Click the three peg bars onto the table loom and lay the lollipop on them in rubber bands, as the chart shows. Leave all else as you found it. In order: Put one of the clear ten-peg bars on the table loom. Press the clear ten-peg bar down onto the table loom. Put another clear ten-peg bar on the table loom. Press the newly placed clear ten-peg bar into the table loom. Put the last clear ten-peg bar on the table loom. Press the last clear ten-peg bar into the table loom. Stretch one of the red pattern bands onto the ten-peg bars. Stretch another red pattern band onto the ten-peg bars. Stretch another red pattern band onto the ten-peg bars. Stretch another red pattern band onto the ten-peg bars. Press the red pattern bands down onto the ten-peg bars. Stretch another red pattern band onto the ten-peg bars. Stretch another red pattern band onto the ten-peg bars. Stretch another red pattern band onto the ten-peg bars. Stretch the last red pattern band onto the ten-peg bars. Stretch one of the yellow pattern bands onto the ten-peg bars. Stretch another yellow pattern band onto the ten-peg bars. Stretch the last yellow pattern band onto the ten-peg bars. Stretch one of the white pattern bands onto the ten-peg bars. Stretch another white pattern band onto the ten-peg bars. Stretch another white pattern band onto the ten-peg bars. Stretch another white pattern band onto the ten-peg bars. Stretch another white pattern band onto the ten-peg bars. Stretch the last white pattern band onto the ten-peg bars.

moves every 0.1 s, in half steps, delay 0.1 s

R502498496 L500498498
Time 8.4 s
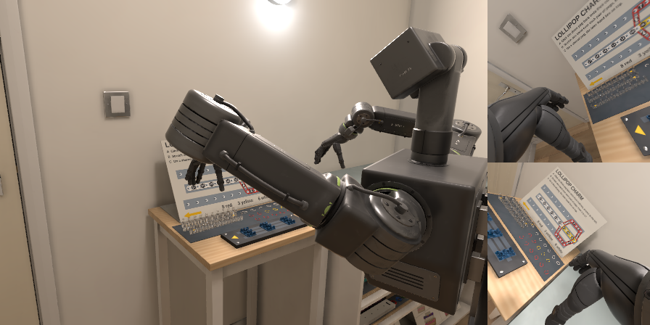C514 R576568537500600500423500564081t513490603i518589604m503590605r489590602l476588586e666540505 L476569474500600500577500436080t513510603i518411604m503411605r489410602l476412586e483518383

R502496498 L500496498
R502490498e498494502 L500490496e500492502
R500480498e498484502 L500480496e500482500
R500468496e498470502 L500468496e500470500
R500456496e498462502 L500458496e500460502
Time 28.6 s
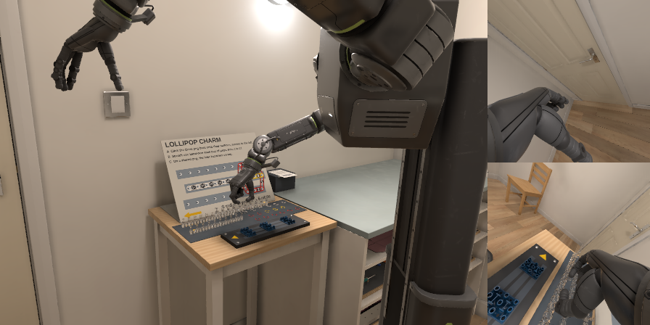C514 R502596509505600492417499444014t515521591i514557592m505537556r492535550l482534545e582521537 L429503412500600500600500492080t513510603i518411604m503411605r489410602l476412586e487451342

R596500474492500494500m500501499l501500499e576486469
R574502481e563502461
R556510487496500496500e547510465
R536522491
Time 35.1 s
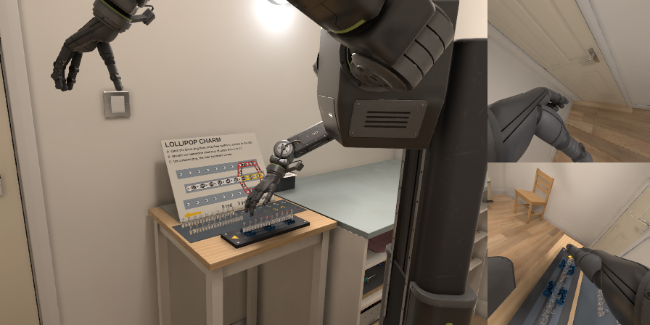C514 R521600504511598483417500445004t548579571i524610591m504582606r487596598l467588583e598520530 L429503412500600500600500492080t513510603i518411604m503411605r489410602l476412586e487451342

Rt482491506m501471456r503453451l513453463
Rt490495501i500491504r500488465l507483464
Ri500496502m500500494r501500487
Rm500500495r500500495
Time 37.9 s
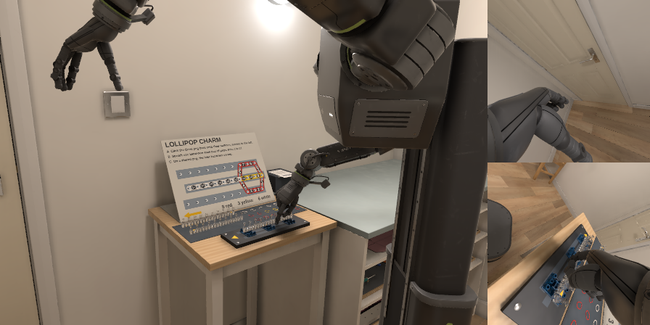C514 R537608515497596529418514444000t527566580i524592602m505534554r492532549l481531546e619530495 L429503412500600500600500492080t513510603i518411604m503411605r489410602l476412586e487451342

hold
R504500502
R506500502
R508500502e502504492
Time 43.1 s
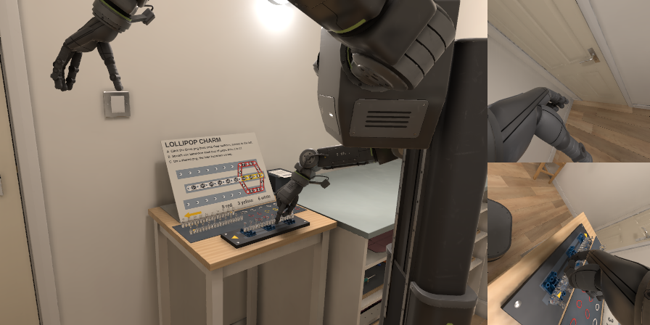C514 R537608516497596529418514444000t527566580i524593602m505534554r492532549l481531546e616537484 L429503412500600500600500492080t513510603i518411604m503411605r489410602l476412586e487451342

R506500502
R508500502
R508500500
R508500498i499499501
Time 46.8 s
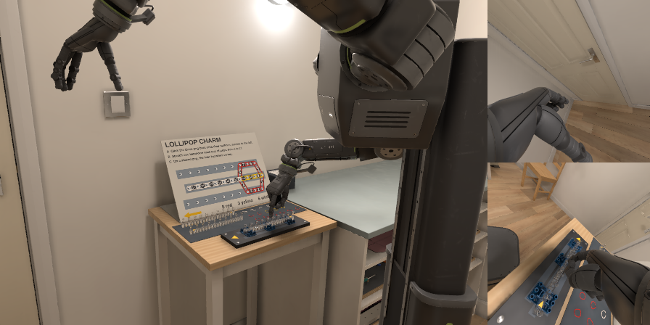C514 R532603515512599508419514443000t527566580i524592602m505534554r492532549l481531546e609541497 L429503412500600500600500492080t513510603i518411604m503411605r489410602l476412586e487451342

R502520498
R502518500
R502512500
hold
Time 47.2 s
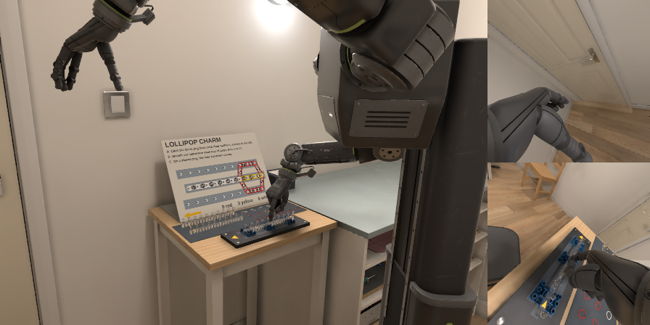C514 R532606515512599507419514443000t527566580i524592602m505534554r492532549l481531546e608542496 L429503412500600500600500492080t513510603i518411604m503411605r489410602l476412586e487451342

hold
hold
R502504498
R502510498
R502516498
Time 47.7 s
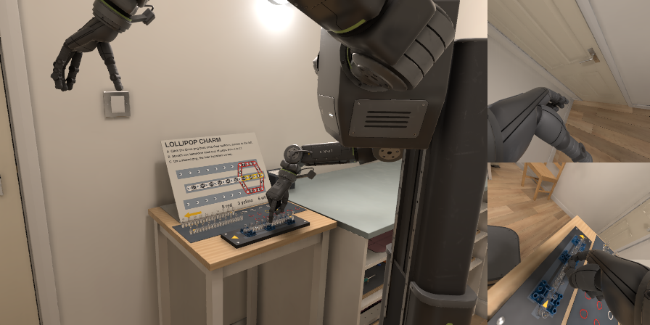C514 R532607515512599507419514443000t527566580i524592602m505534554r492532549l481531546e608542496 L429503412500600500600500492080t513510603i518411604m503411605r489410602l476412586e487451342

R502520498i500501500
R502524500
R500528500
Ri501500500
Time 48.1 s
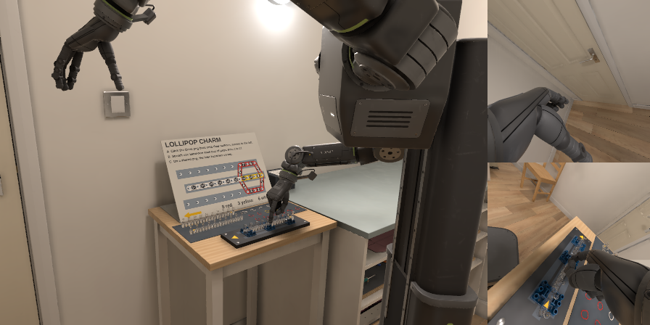C514 R532608515509599506419511443000t527566580i523593602m505534554r492532549l481531546e608542496 L429502412500600500600500492080t513510603i518411604m503411605r489410602l476412586e487451342

hold
R500524498i501500499
hold
Ri501499500
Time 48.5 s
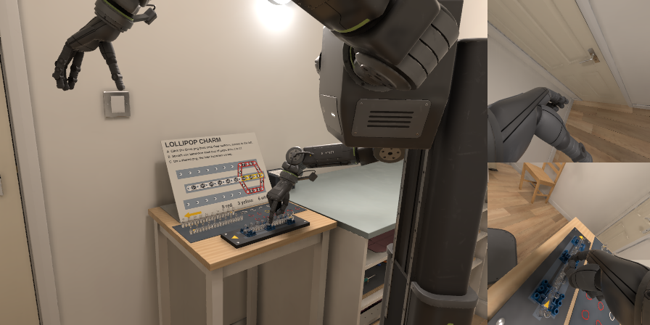C514 R532608515507600504418508443000t527566580i524593602m505534554r492532549l481531546e608542496 L430502412500600500600500492080t513510603i518411604m503411605r489410602l476412586e487451342

Ri501501500
R500516498
R500510498
R500500498
R500492498i500500501
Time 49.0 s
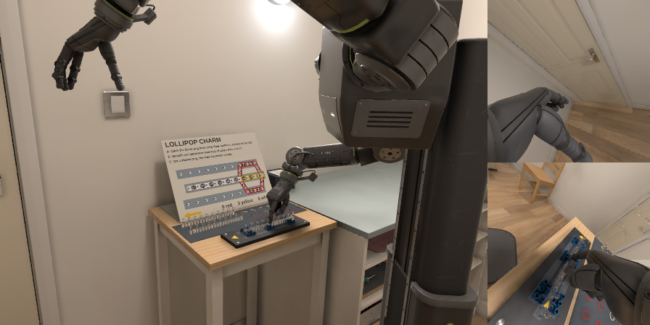C514 R532609515508600504418509443000t527566580i524593601m505534554r492532549l481531546e608543496 L429503412500600500600500492080t513510603i518411604m503411605r489410602l476412586e487452342

R500484498i500499501
R500478498i500498501
R502468498i500498501
R504460498
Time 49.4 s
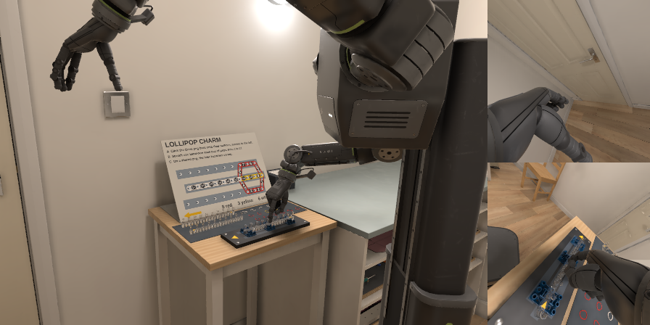C514 R531607515511599507419513443000t527566580i525592602m505534554r492532549l481531546e608542496 L428503412500600500600500492080t513510603i518411604m503411605r489410602l476412586e487452342

R504460498i500501500
R502466500
R500478500
hold
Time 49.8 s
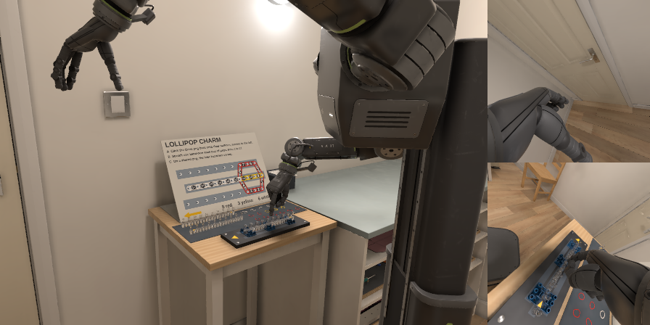C514 R532600515511599507419514443000t527566580i525592602m505534554r492532549l481531546e610540497 L429503412500600500600500492080t513510603i518411604m503411605r489410602l476412586e487451342

hold
hold
hold
Rt500498502i499500500
Rt499486514i496499501m500500501
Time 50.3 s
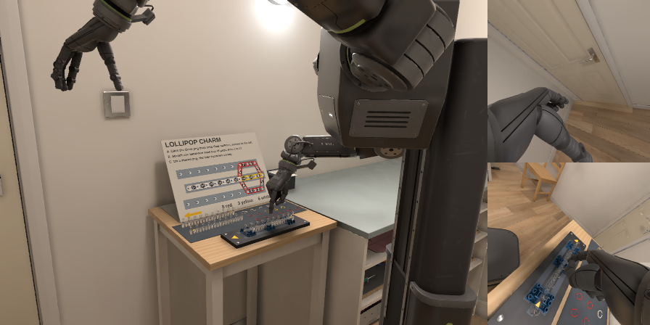C514 R531599515512599507419514443000t527566580i525592602m505534554r492532549l481531546e610540497 L429503412500600500600500492080t513510603i518411604m503411605r489410602l476412586e487451342

Rt495463525i492498501m500501504r500500501
Rt490441524i491497502m500501506r500501504l501501502
Rt488442513i492497501m501501505
Rt489454501m501501504
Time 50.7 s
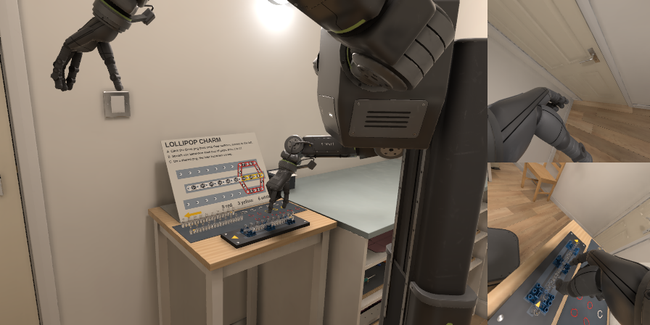C514 R531599515512599507419514443025t521525606i516591603m505535558r492532551l482532547e610540497 L429503412500600500600500492080t513510603i518411604m503411605r489410602l476412586e487451342

Rm500502503l501500501
Rt497488497r500500501l500500501
Rr500500501
R496498498t500506500i500495501r500501502l500501502
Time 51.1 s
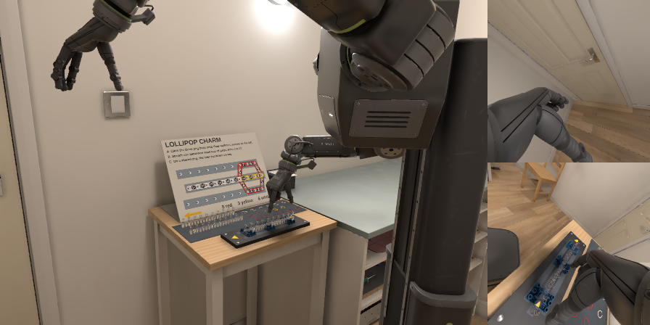C514 R531599515512599507419514443059t513491604i513589604m505536562r492533553l482532548e610540497 L429503412500600500600500492080t513510603i518411604m503411605r489410602l476412586e487451342

R486498500t500511497i500490499
R462498505500502502500t500514491i500488495e477506532
R434500509498502504500t500513487i500487488e459506557
R408500513496500506500t500511489i500489488e435516567
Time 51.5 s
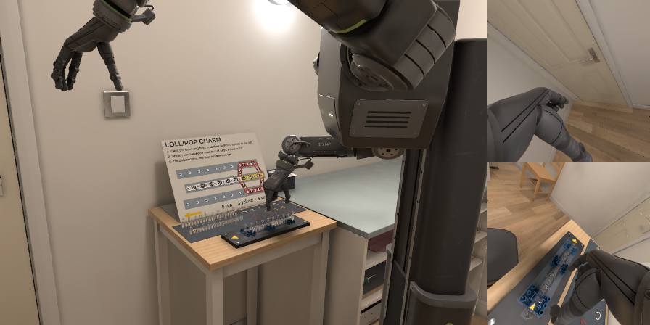C514 R528599515511599507419513443041t513503599i513577602m505537562r492533555l482533550e608540499 L429503412500600500600500492080t513510603i518411604m503411605r489410602l476412586e487451342

R388500518496500508500t500511494i500490492
R378498518496500508500t500502500i500500499
R372498518496500508500t500504499i501495499m500500498r500500499l500500498e395526556
R372498518496500508500m501500500r500500501l501500500e393514560
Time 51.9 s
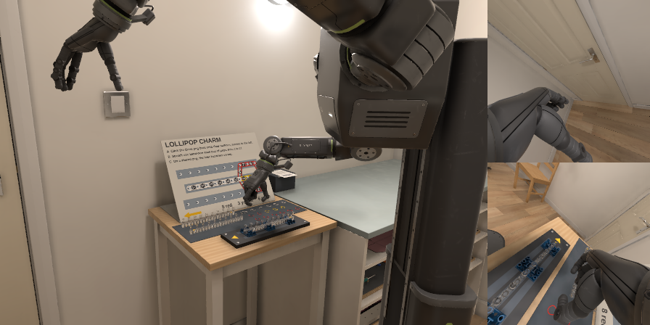C514 R512600518508600505418510443026t513514591i513567592m505537562r492534555l482533550e596544509 L429503412500600500600500492080t513510603i518411604m503411605r489410602l476412586e487451342

R372500518496502508500r500501500e391512550
R376500518496502510500t500500499i500498500m500500501r500500501l500500501
R384500516496502510500i500499500
R398500514t500502500i500496499m500500498r500500498l500500498
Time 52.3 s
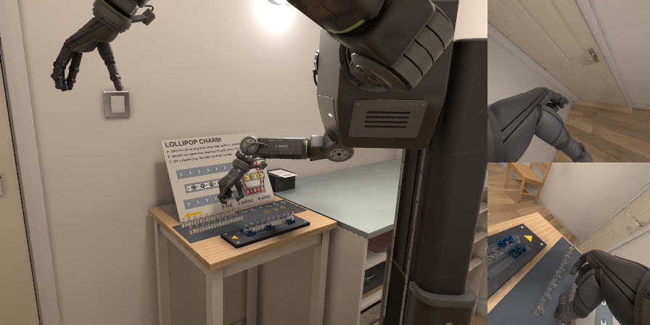C514 R488600521504600502418504443022t513515590i514563591m505537562r492534555l482533550e577547517 L429503412500600500600500492080t513510603i518411604m503411605r489410602l476412586e487451342

R414498511498500506500t500499500i500499500m500500501r500500499l501500500
R434498507498500506500t500502500i500497500m500500499l500500499
R456498505t501500500i500502500m500500501r500500501l500500501
R474498500i500502500
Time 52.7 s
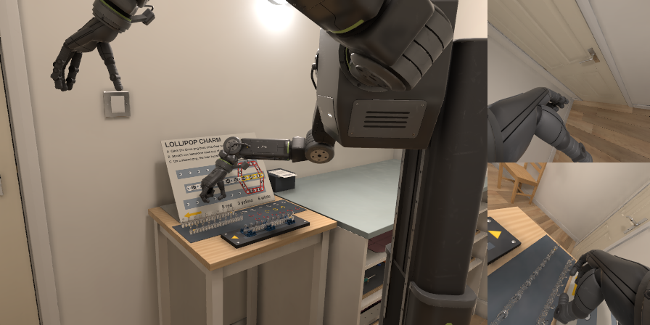C514 R473600523501600500418501443020t513516590i514560591m505537562r492534555l482533549e563549519 L429503412500600500600500492080t513510603i518411604m503411605r489410602l476412586e487451342

hold
hold
hold
hold
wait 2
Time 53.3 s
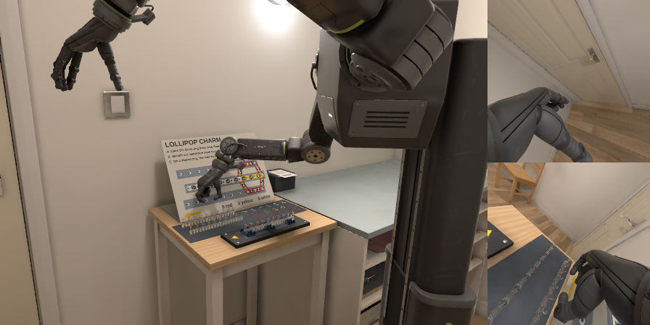C514 R471600523500600500417500444021t514516590i514563591m505537562r492534555l482533550e560549518 L429503412500600500600500492080t513510603i518411604m503411605r489410602l476412586e487451342

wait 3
R502510500
R502522500
R502538500
R502546500
R502544498
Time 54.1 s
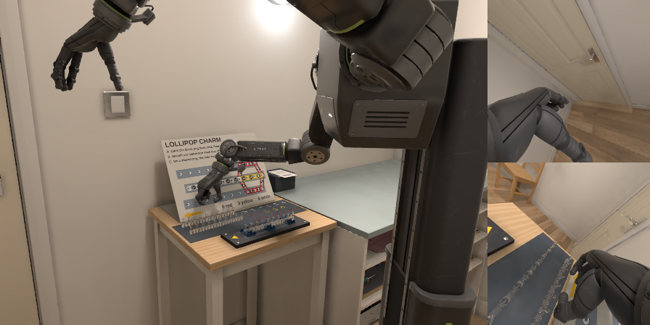C514 R471603524500600500417500444021t514516590i514563591m505537562r492534555l482533550e559550518 L429503412500600500600500492080t513510603i518411604m503411605r489410602l476412586e487451342

R502536498
R502526498
R502520498
R502512498
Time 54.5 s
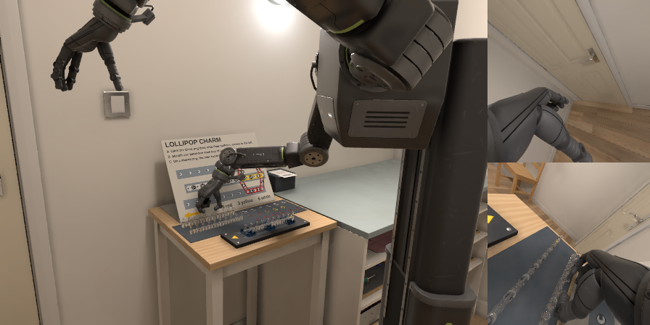C514 R471610524500600500417500444021t514516590i514563591m505537562r492534555l482533550e557551516 L429503412500600500600500492080t513510603i518411604m503411605r489410602l476412586e487451342

hold
hold
Rt499500501
hold
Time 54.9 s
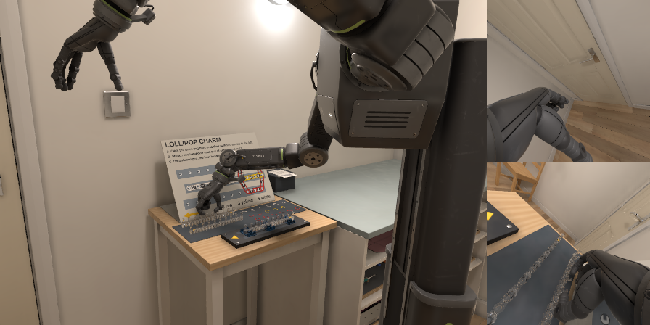C514 R471611524500600500417500444021t514516590i514562591m505537562r492534555l482533550e557551515 L429503412500600500600500492080t513510603i518411604m503411605r489410602l476412586e487451342

Ri499501501
Rt500505500i500496501
Rt501505500
Ri501495500
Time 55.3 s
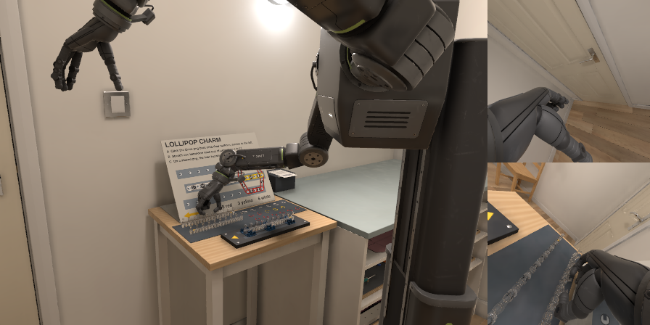C514 R471611524500600500417500444018t513518590i514561591m505537562r492534555l482533550e557551515 L429503412500600500600500492080t513510603i518411604m503411605r489410602l476412586e487451342

Ri501495500
Rt500497500i501495500
Rt500499500i500499500
Rt500502499i500497498m500500498r500500498l500500498
Rt500504499m500500497l501500498
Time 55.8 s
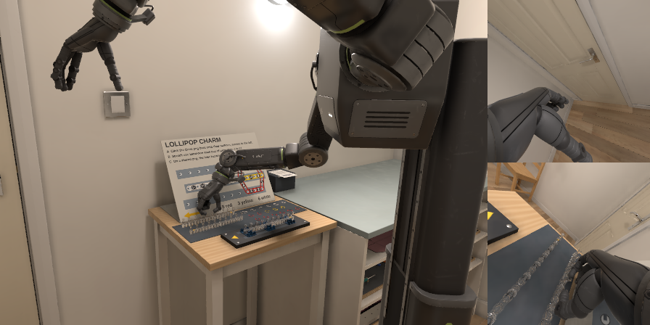C514 R471612523500600500417500444016t514518590i515556592m505537562r492534555l482533550e557551515 L429503412500600500600500492080t513510603i518411604m503411605r489410602l476412586e487451342

Rt500505499i500497499r500500497
Rm500500497l501500498
Ri501495499m500500497r500500498
Rr500500498l500500498
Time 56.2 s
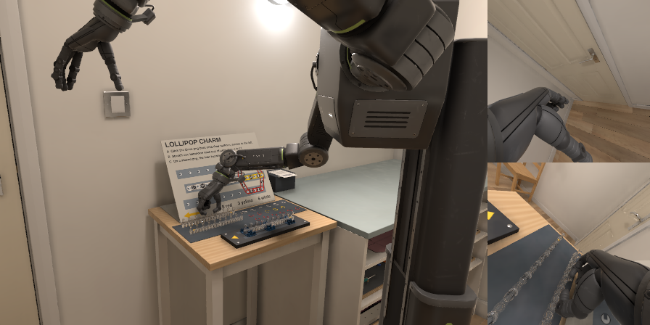C514 R471612524500600500417500444014t514521590i514557591m505537559r492534553l483533548e557551515 L429503412500600500600500492080t513510603i518411604m503411605r489410602l476412586e487451342

hold
R502504498m500500498r500500498l500500498
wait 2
R500500498
R500494498
R502484498m500501499r500501499l500501499
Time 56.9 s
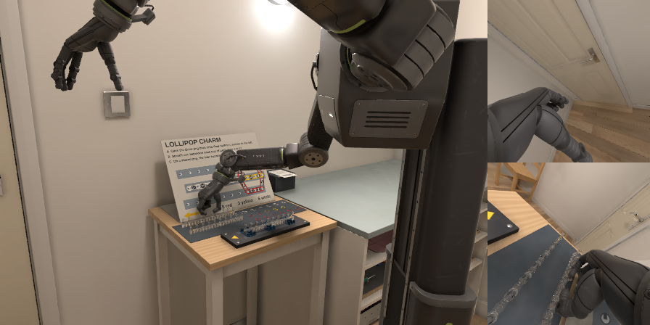C514 R471612524500600500417500444014t514521590i515557591m505537555r492533550l482533545e557551515 L429503412500600500600500492080t513510603i518411604m503411605r489410602l476412586e487451342

R502474498
R504460498
R502442498t500501500i500496499r499501500l500501500
R504434498i500497499m500499501l500500501
